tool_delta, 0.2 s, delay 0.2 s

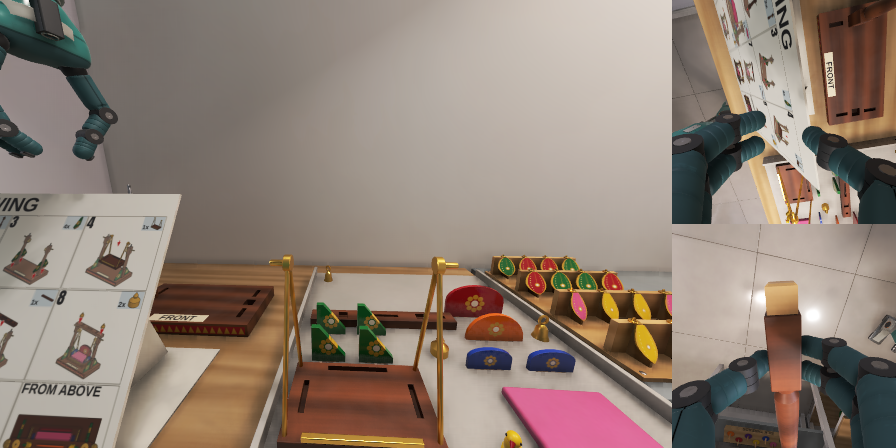R 773 168 -392, 0 100 0, -98 0 -20, 18, tips 0 -17 145, 12 18 146, -12 18 146. L -319 -38 267, 0 100 0, 29 1 96, 29, tips 0 23 145, 12 -23 147, -12 -23 147. Base. Head 17 11. Camera 285, 0 20 98, 100 0 0

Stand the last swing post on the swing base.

R499502499500500500485t500523488i500479491m500478491 L498501500500500501506t500505501i500496500m500496500 B500500500
